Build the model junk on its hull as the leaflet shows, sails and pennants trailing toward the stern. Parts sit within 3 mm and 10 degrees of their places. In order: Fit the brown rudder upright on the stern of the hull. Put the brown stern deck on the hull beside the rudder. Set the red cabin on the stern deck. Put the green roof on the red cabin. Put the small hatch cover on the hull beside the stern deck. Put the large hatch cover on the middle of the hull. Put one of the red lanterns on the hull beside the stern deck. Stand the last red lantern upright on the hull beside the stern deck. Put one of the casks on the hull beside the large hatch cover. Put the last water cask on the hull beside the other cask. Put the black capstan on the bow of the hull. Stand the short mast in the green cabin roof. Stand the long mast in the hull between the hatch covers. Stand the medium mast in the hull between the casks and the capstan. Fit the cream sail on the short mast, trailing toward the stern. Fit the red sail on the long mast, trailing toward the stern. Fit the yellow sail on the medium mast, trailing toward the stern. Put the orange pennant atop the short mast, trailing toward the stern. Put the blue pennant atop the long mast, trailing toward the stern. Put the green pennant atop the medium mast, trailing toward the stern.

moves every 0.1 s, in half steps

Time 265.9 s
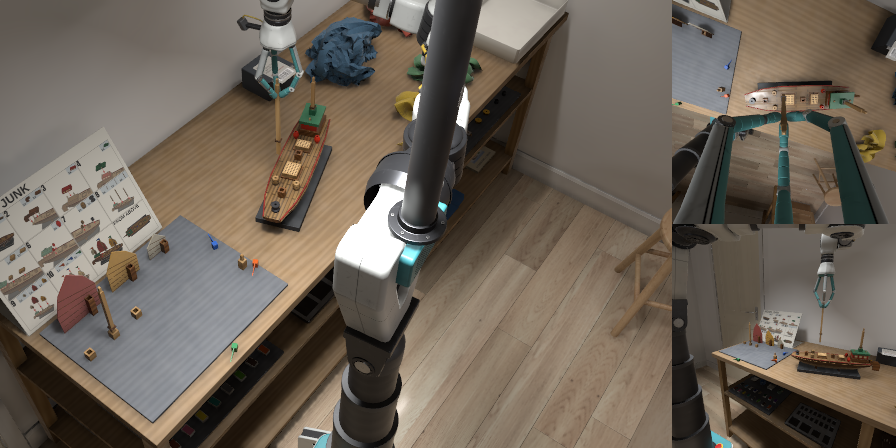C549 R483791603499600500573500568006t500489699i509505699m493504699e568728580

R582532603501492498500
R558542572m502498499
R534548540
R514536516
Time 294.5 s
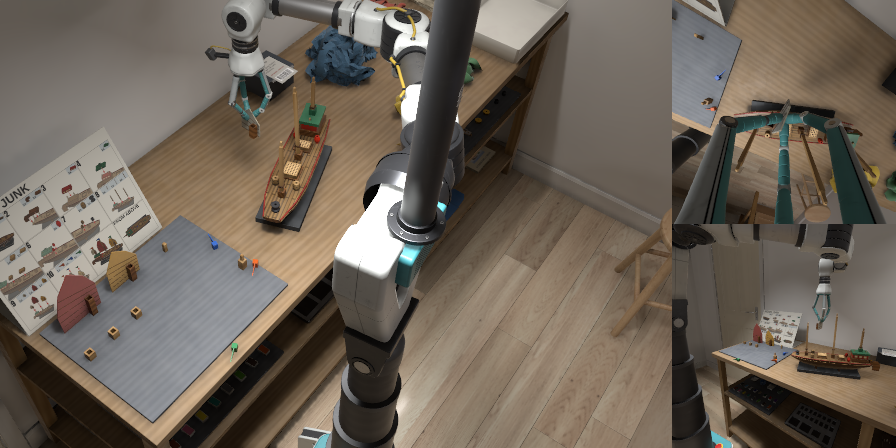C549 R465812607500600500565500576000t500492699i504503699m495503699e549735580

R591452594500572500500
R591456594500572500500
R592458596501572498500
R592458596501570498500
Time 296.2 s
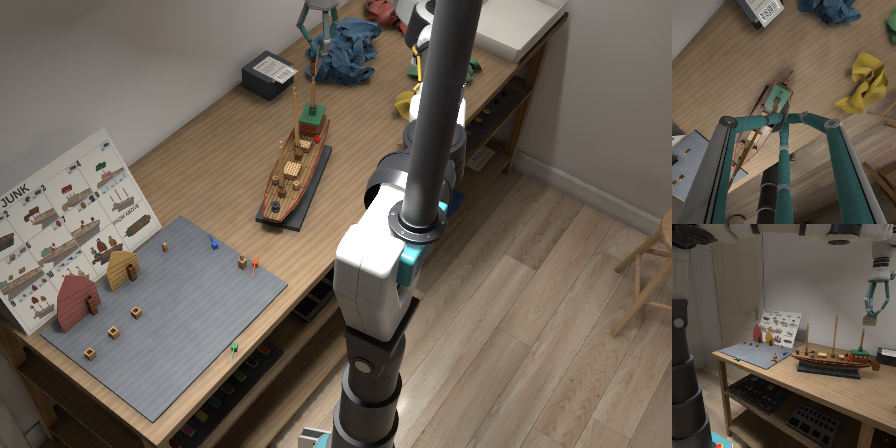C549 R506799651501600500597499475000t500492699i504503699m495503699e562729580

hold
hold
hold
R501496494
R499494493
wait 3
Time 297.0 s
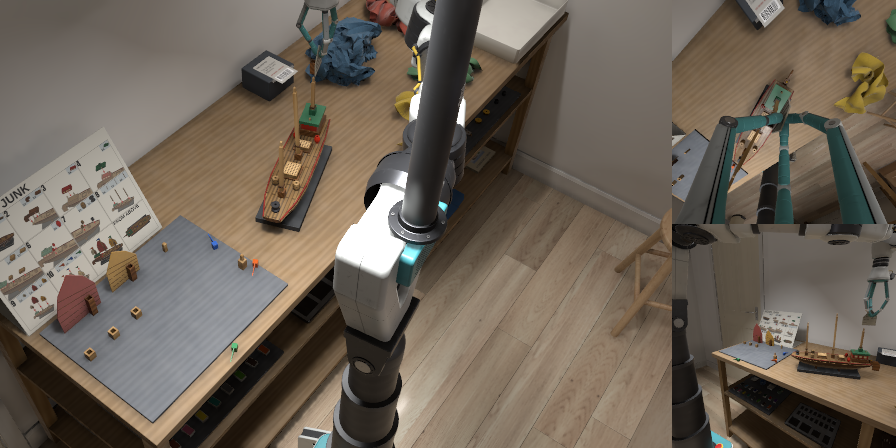C549 R506798651501600500597499475000t500492699i504503699m495503699e562729580

hold
R503500495
R503504495
R503508495499502502500
R503510495
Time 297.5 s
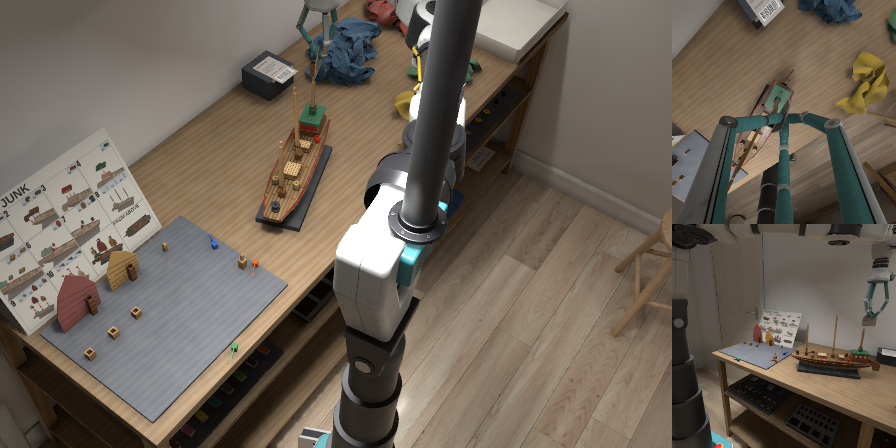C549 R506800651500600500597500475000t500492699i504503699m495503699e562730580

R503510495
R501510494
R500510496500502500500
R500512496
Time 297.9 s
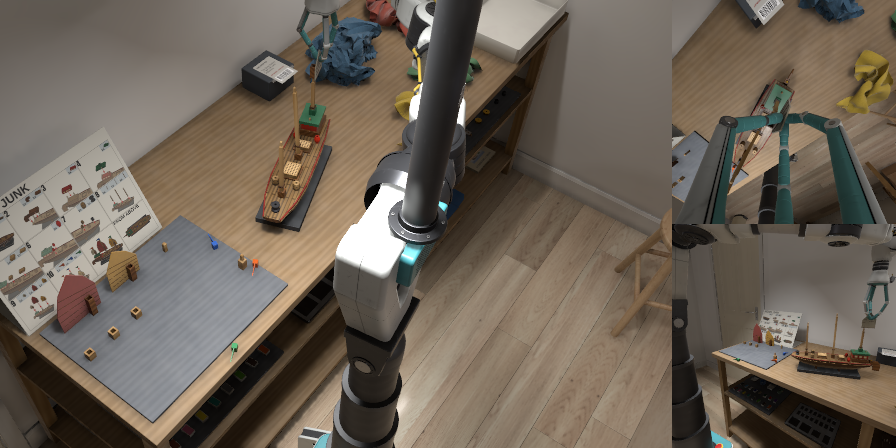C549 R506802651500600500597500474000t500492699i504503699m495503699e563731580

R502512496
R503512495502502501500
R503510495
R503510495
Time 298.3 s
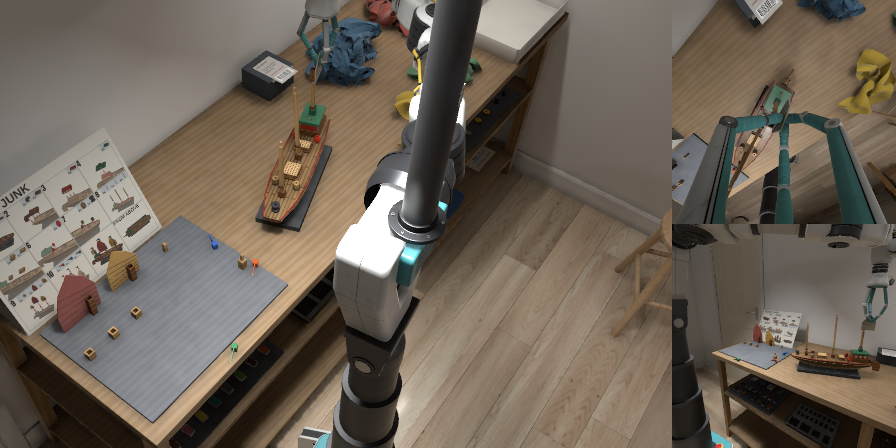C549 R506805651500600500596500473000t500492699i504503699m495503699e563731580

R503510495500502500500
R502510496
R500506496
hold
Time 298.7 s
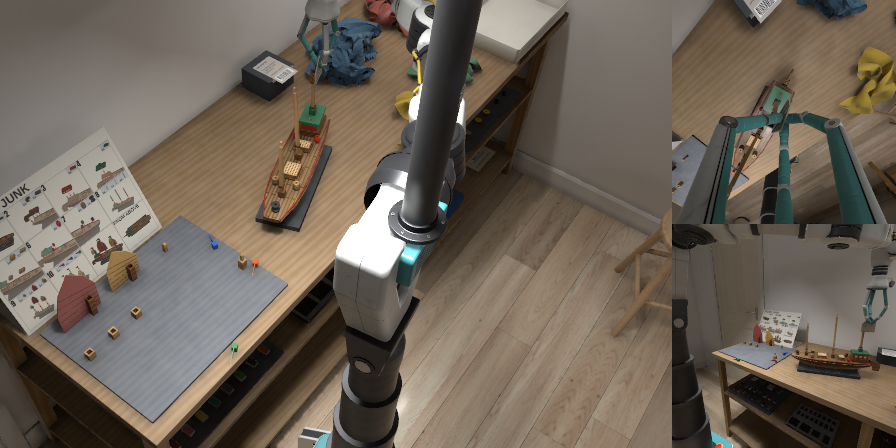C549 R506807651500600500596500473000t500492699i504503699m495503699e563732580

R501498494
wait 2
R502500496
R502518496
R500540496
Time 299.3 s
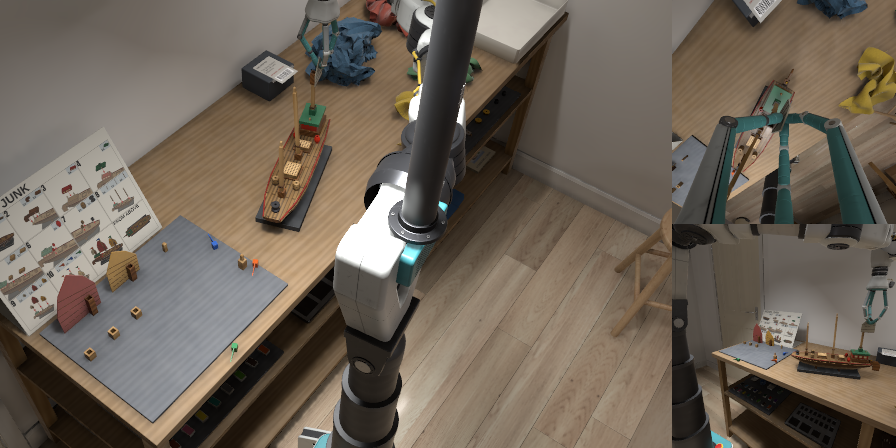C549 R506807651500600500596500472000t500492699i504503699m495503699e563733580

R500560496
R500572496499502502500
R502570496
R502560496
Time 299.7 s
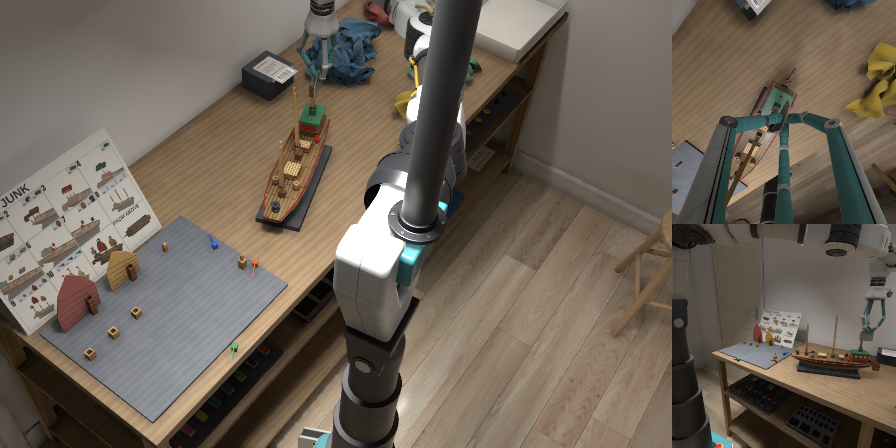C549 R506819651500600499596500472000t500492699i504503699m495503699e561737580

R502546496502500501500
R501532494
R501516494
hold
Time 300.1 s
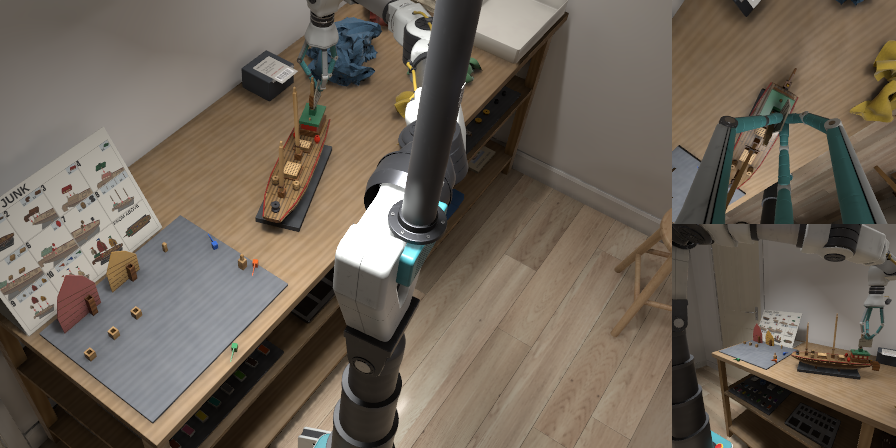C549 R506826651500600500596500472000t500492699i504503699m495503699e561739580

hold
hold
Rt500508497i490493495m510494495
Rt500503499i497498499m503498499
Rt500499500i501500500m499500500
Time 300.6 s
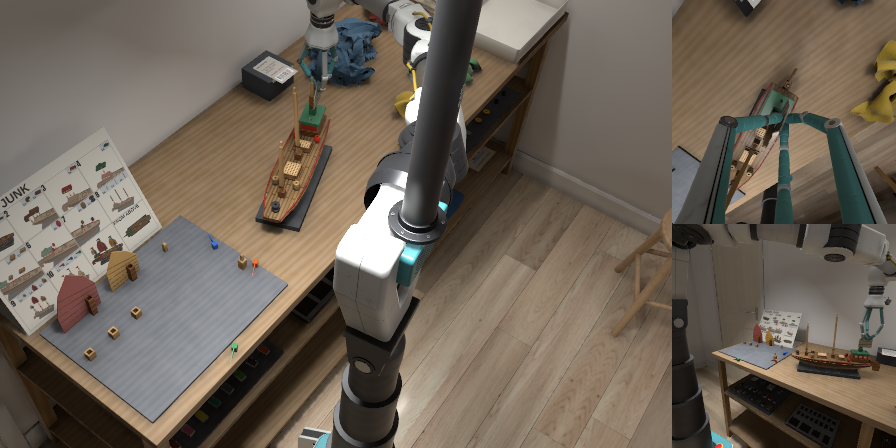C549 R506827651499600500596501472000t500492699i504503699m495503699e561739580

Rt500499500i501501500m499501500
Rt500498500i501501500m498501500
Rt500498500i502501500m498501500
Rt500495500i506503500m495503500
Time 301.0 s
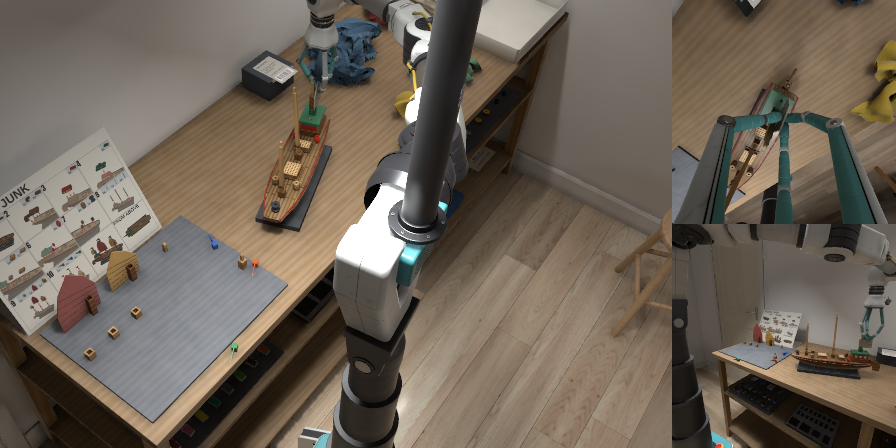C549 R506827651499600500596501472005t500489699i506505699m492505700e561739580

Rt500493500i509505500m492504500
Ri508504500
hold
Ri502500500
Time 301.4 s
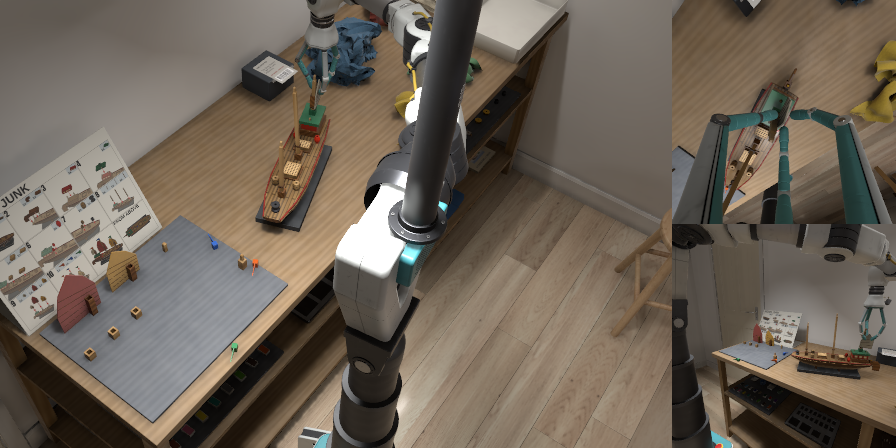C549 R506827651499600500596501472023t500482699i515509699m485509700e561739580

hold
hold
R502472496
R502444496
R500414496e498468504
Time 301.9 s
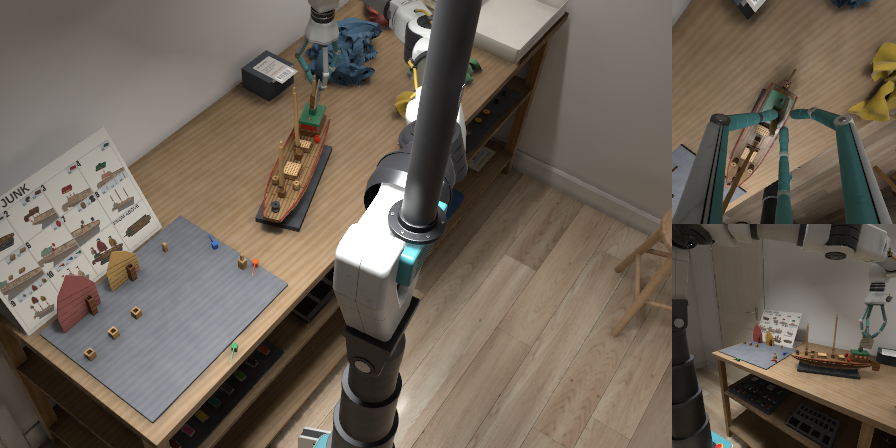C549 R506822651499600500596501472023t500482699i515509699m485509700e561738580

R501400494
R503404495
R503420495
R500448496
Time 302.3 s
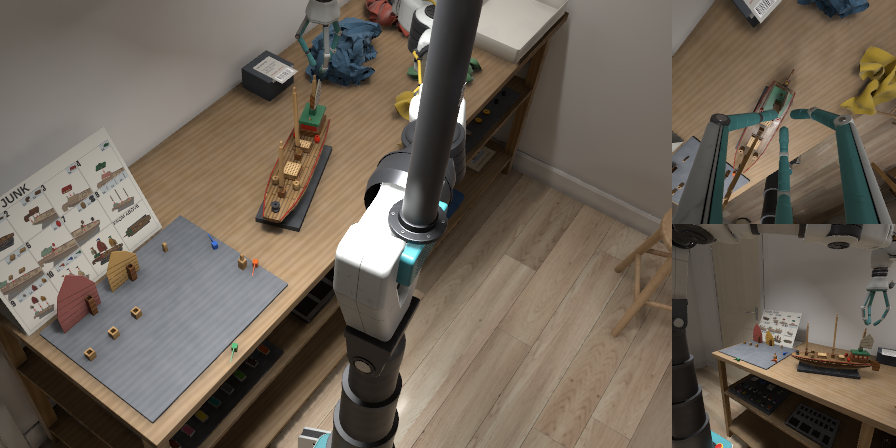C549 R506807651499600500596501472023t500482699i515509699m485509700e563732580

R500472496
hold
hold
hold
B501504498
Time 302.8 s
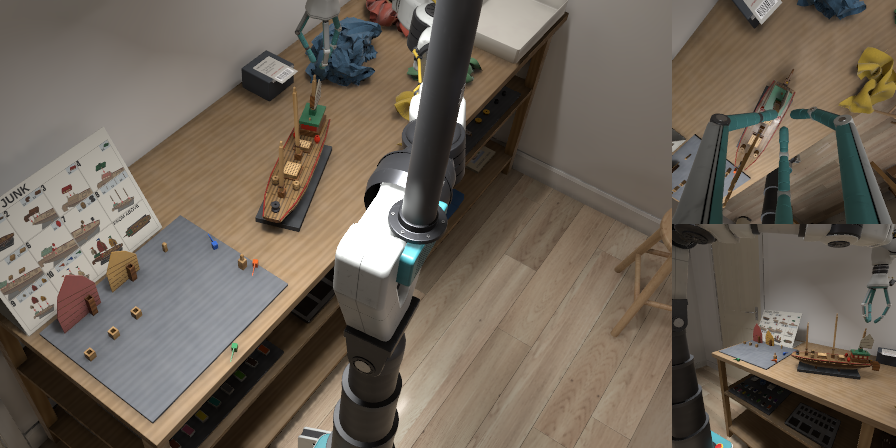C549 R506805651499600500596501472023t500482699i515509699m485509700e563731580

B504514491
B508529482
B512543475
B514551470
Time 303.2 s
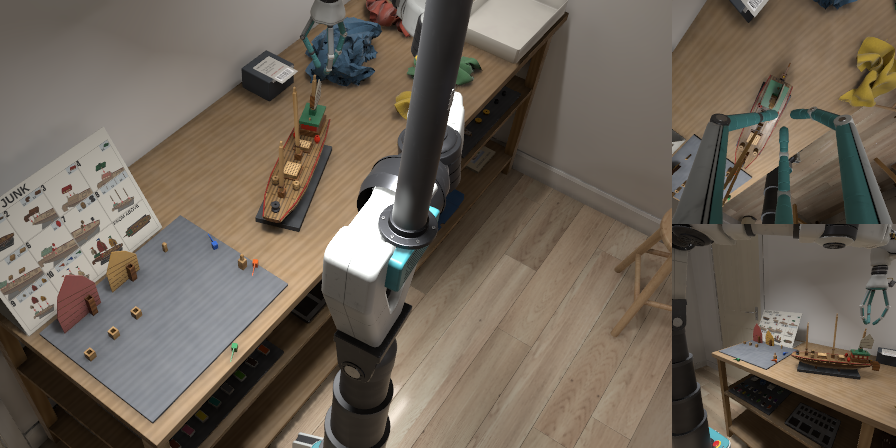C549 R509806646499600499595501467023t500482699i515509699m485509700e563731570

B515554468
B514550469
B512541474
B508528482
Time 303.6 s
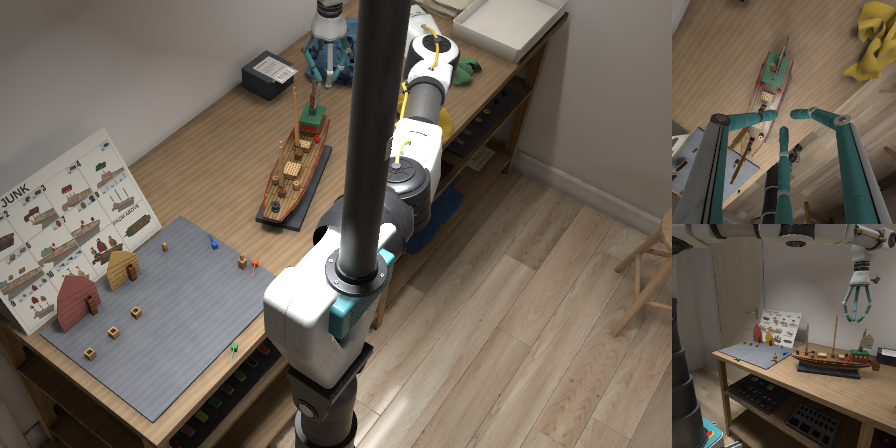C549 R510804629500600501592500460023t500482699i515509699m485509700e559731551

B504513491
hold
hold
hold
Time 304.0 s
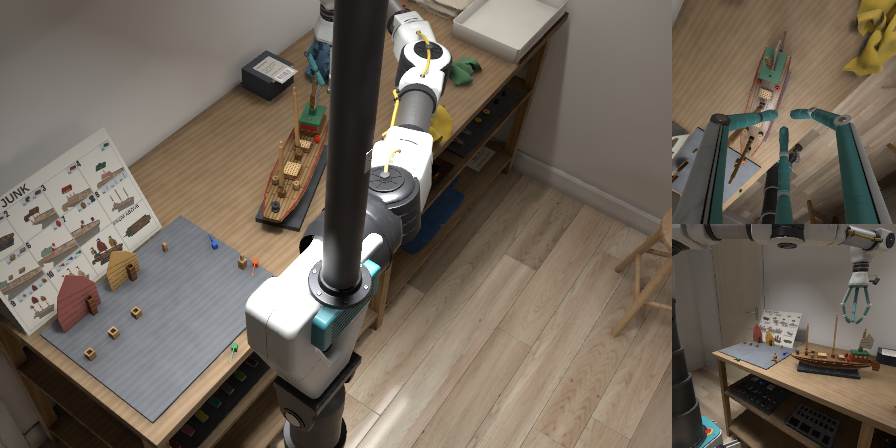C549 R512805626499600500590501457023t500482699i515509699m485509700e556731549

hold
hold
hold
hold
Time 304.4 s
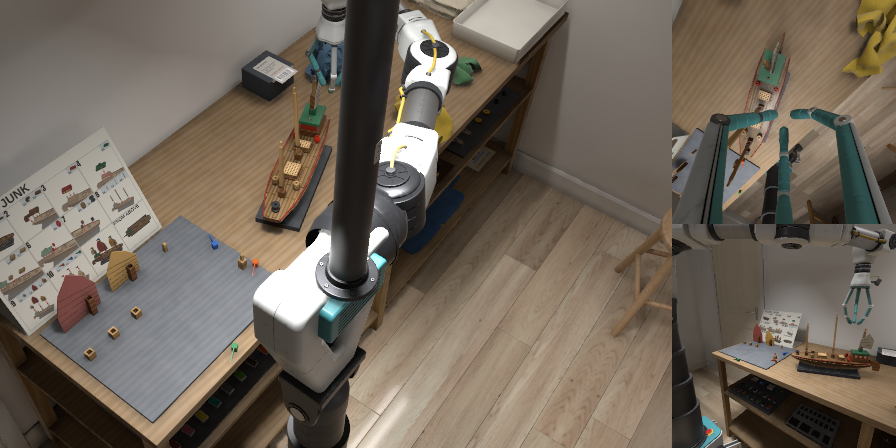C549 R512805627499600500591501458023t500482699i515509699m485509700e558731548

hold
hold
hold
R501470496t500499500i501501500m499501500 B500500500
